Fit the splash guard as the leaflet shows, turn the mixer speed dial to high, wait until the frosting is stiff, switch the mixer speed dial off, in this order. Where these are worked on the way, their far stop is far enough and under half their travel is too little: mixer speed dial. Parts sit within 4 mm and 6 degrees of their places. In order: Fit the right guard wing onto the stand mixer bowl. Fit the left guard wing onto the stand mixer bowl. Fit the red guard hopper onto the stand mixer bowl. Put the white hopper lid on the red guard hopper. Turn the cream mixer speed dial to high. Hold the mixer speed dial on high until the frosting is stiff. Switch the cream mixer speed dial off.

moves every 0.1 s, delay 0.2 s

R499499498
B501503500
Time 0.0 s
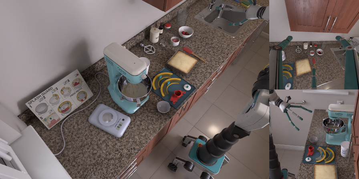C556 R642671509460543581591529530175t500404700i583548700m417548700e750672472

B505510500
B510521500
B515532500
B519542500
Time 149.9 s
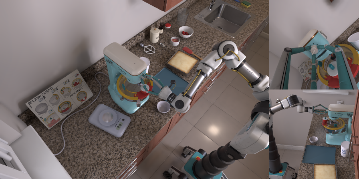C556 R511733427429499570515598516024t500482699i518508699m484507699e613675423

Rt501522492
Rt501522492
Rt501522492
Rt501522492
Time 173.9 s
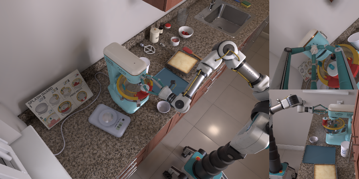C556 R512733427429499570515598516024t500482699i518508699m484507699e613675423

Rt501522492
Rt501522492
Rt501522492
Rt501522492
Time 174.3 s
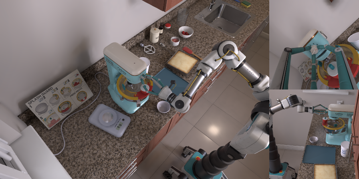C556 R511733427429499570515598516024t500482699i518508699m484507699e613675423

Rt501522492
Rt501522492
Rt501522492
Rt501522492
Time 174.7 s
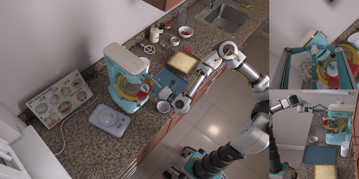C556 R512733427429499570515598516024t500482699i518508699m484507699e613675423

Rt501522492
Rt501522492
Rt501522492
Rt501522492
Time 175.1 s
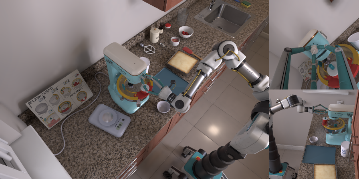C556 R512733427429499570515598516024t500482699i518508699m484507699e613675423

Rt501522492
Rt501522492
Rt501522492
Rt501522492
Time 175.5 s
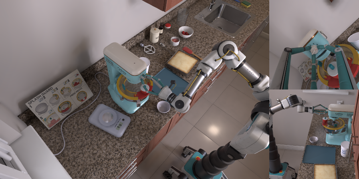C556 R512733427429499570515598516024t500482699i518508699m484507699e613675423

Rt501522492
Rt501522492
Rt501522492
Rt501522492
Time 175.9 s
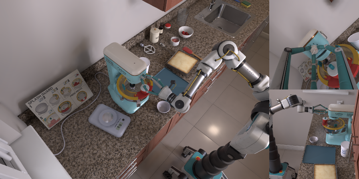C556 R512733427429499570515598516024t500482699i518508699m484507699e613675423

Rt501522492
Rt501522492
Rt501522492
Rt501522492
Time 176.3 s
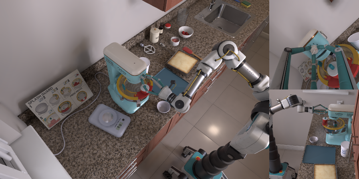C556 R512733427429499570515598516024t500482699i518508699m484507699e613675423

Rt501522492
Rt501522492
Rt501522492
Rt501522492
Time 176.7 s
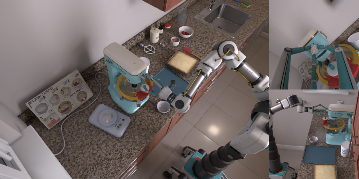C556 R512733427429499570515598516024t500482699i518508699m484507699e613675423

Rt501522492
Rt501522492
Rt501522492
Rt501522492
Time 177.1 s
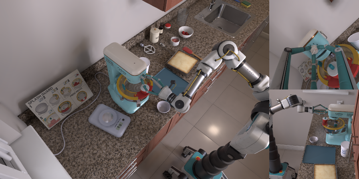C556 R512733427429499570515598516024t500482699i518508699m484507699e613675423

Rt501522492
Rt501522492
Rt501522492
Rt501522492
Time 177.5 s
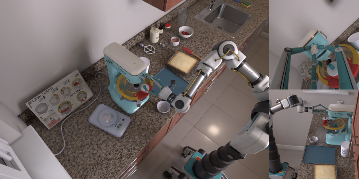C556 R512733427429499570515598516024t500482699i518508699m484507699e613675423

Rt501522492
Rt501522492
Rt501522492
Rt501522492
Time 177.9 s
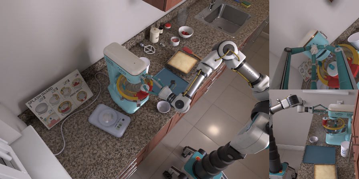C556 R512733427429499570515598516024t500482699i518508699m484507699e613675423

Rt501522492
Rt501522492
Rt501522492
Rt501522492
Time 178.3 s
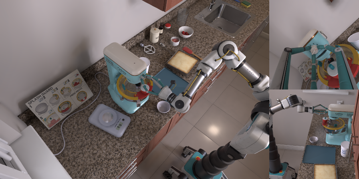C556 R512733427429499570515598516024t500482699i518508699m484507699e613675423

Rt501522492
Rt501522492
Rt501522492
Rt501522492
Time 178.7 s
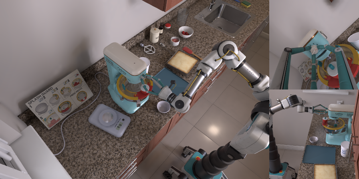C556 R512733427429499570515598516024t500482699i518508699m484507699e613675423

Rt501522492
Rt501522492
Rt501522492
Rt501522492
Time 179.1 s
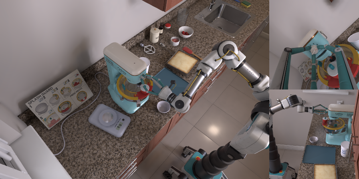C556 R512733427429499570515598516024t500482699i518508699m484507699e613675423

Rt501522492
Rt501522492
Rt501522492
Rt501522492
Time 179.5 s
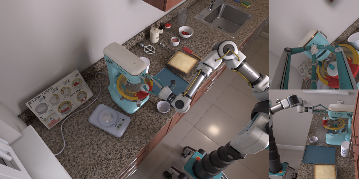C556 R512733427429499570515598516024t500482699i518508699m484507699e613675423

Rt501522492
Rt501522492
Rt501522492
Rt501522492
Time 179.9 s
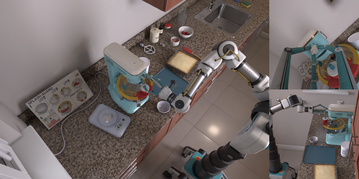C556 R512733427429499570515598516024t500482699i518508699m484507699e613675423

Rt501522492
Rt501522492
Rt501522492
Rt501522492
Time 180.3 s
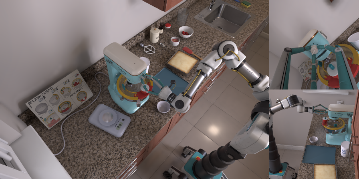C556 R512733427429499570515598516024t500482699i518508699m484507699e613675423

Rt501522492
Rt501522492
Rt501522492
Rt501522492
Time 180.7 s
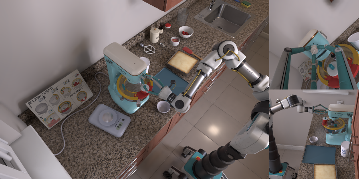C556 R512733427429499570515598516024t500482699i518508699m484507699e613675423

Rt501522492
Rt501522492
Rt501522492
Rt501522492
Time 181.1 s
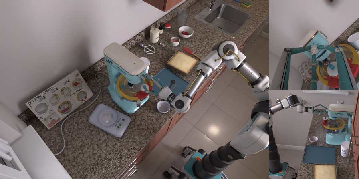C556 R512733427429499570515598516024t500482699i518508699m484507699e613675423

Rt501522492
Rt501522492
Rt501522492
Rt501522492
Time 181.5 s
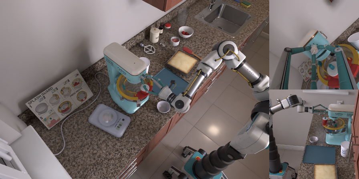C556 R512733427429499570515598516024t500482699i518508699m484507699e613675423

Rt501522492
Rt501522492
Rt501522492
Rt501522492
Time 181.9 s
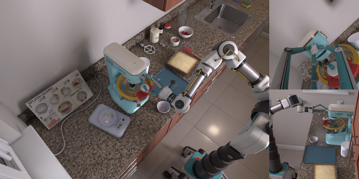C556 R512733427429499570515598516024t500482699i518508699m484507699e613675423

Rt501522492
Rt501522492
Rt501522492
Rt501522492
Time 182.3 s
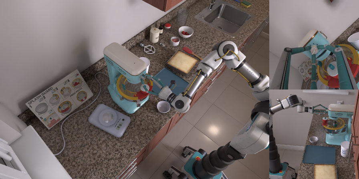C556 R512733427429499570515598516024t500482699i518508699m484507699e613675423

Rt501522492
Rt501522492
Rt501522492
Rt501522492
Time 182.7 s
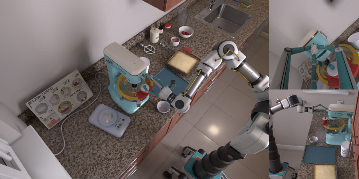C556 R512733427429499570515598516024t500482699i518508699m484507699e613675423

Rt501522492
Rt501522492
Rt501522492
Rt501522492
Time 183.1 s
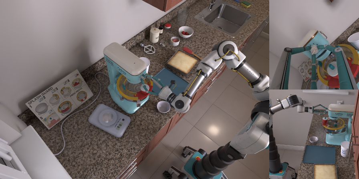C556 R512733427429499570515598516024t500482699i518508699m484507699e613675423

Rt501522492
Rt501522492
Rt501522492
Rt501522492
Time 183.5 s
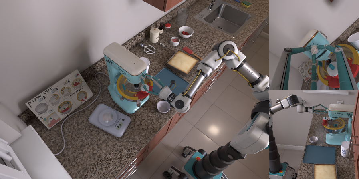C556 R512733427429499570515598516024t500482699i518508699m484507699e613675423

Rt501522492
Rt501522492
Rt501522492
Rt501522492
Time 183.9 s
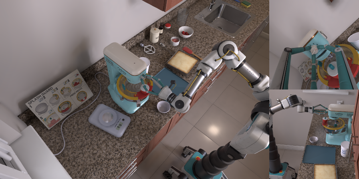C556 R512733427429499570515598516024t500482699i518508699m484507699e613675423

Rt501522492
Rt501522492
Rt501522492
Rt501522492
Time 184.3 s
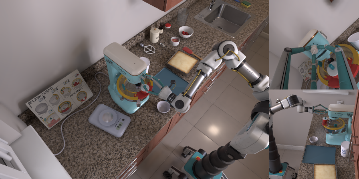C556 R512733427429499570515598516024t500482699i518508699m484507699e613675423

Rt501522492
Rt501522492
Rt501522492
Rt501522492
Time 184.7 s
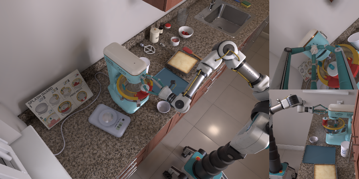C556 R512733427429499570515598516024t500482699i518508699m484507699e613675423

Rt501522492
Rt501522492
Rt501522492
Rt501522492
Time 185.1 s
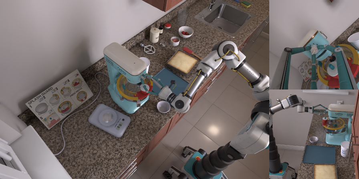C556 R512733427429499570515598516024t500482699i518508699m484507699e613675423

Rt501522492
Rt501522492
Rt501522492
Rt501522492
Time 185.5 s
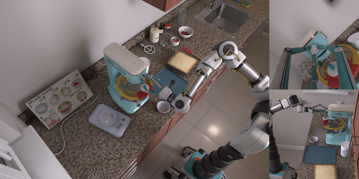C556 R512733427429499570515598516024t500482699i518508699m484507699e613675423

Rt501522492
Rt501522492
Rt501522492
Rt501522492
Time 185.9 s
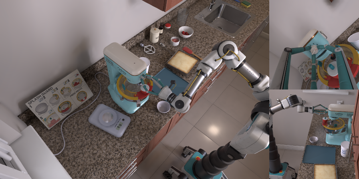C556 R512733427429499570515598516024t500482699i518508699m484507699e613675423

Rt501522492
Rt501522492
Rt501522492
Rt501522492
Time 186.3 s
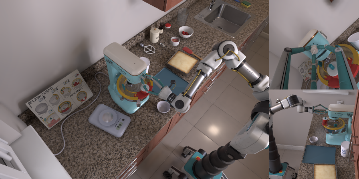C556 R512733427429499570515598516024t500482699i518508699m484507699e613675423

Rt501522492
Rt501522492
Rt501522492
Rt501522492
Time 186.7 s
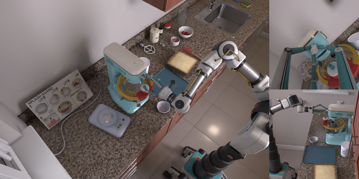C556 R512733427429499570515598516024t500482699i518508699m484507699e613675423

Rt501522492
Rt501522492
Rt501522492
Rt501522492
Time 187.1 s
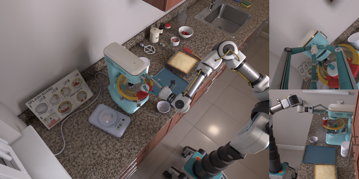C556 R512733427429499570515598516024t500482699i518508699m484507699e613675423

Rt501522492
Rt501522492m512487494
Rt501522492
Rt501522492
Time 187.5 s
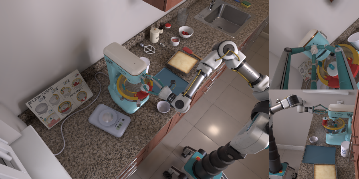C556 R512733427429499570515598516024t500482699i518508699m484507699e613675423

Rt501522492
Rt501522492
Rt501522492
Rt501522492
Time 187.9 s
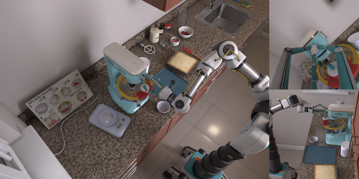C556 R512733427429499570515598516024t500482699i518508699m484507699e613675423

Rt501522492i478481490
Rt501522492
Rt501522492
Rt501522492
